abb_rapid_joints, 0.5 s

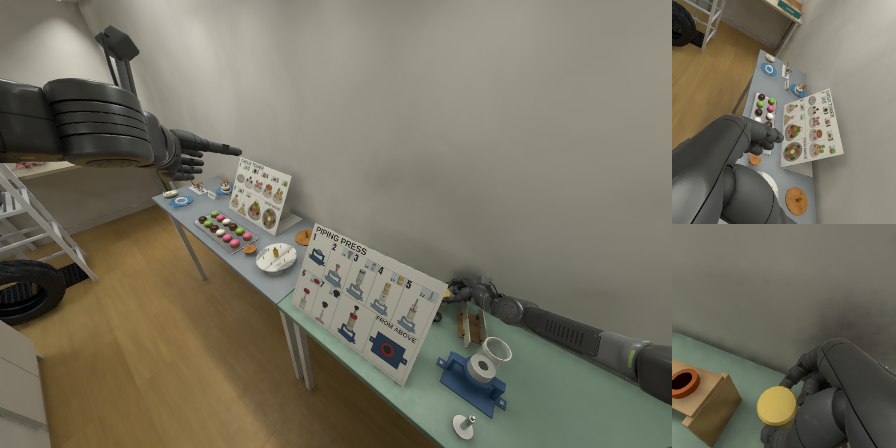R joints 64 52 -100 70 108 -2 33, 593 -303 62, 24 64 -73, 94 -35 0, 24, tips 15 20 125, 15 73 125, 6 44 73, -10 40 65, -21 39 59. L joints -7 134 23 123 -111 55 -8, 495 301 543, 83 -37 -43, -29 -93 23, 96, tips 15 12 123, 21 -106 124, 4 -106 125, -13 -107 122, -28 -104 102. Torso joints 385. Base. Head 6 36. Camera 79 9 693, 81 9 -59, 11 -99 0
T_ROB_R: MoveAbsJ [64.1,52.0,-100.3,69.5,108.4,-1.7,32.8], vmax, fine, tool0;
T_ROB_R: g_MoveTo 23.7;
T_ROB_R: Set_thumb [15.3,19.8,124.6];
T_ROB_R: Set_index [15.0,73.4,125.5];
T_ROB_R: Set_middle [6.5,43.6,73.4];
T_ROB_R: Set_ring [-10.1,40.2,65.3];
T_ROB_R: Set_little [-21.4,38.7,59.2];
T_ROB_L: MoveAbsJ [-7.0,134.0,23.2,123.0,-110.7,55.1,-8.0], vmax, fine, tool0;
T_ROB_L: g_MoveTo 96.0;
T_ROB_L: Set_thumb [15.0,12.0,123.1];
T_ROB_L: Set_index [21.1,-105.6,124.2];
T_ROB_L: Set_middle [3.9,-106.2,125.3];
T_ROB_L: Set_ring [-12.6,-106.9,121.5];
T_ROB_L: Set_little [-28.1,-104.4,102.2];
Set_torso [384.6];
Set_base [0.0,0.0,0.0];
Set_head [6.4,35.7];

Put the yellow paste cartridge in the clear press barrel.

T_ROB_R: MoveAbsJ [67.3,55.0,-102.3,73.8,108.3,-2.3,33.6], vmax, fine, tool0;
T_ROB_R: g_MoveTo 7.8;
T_ROB_R: Set_thumb [16.2,34.3,121.4];
T_ROB_R: Set_index [16.4,59.7,122.2];
T_ROB_R: Set_middle [6.5,43.6,67.5];
T_ROB_R: Set_ring [-10.0,40.2,59.6];
T_ROB_R: Set_little [-20.9,39.7,54.5];
T_ROB_L: MoveAbsJ [-6.9,134.0,23.2,123.0,-110.7,55.2,-8.0], vmax, fine, tool0;
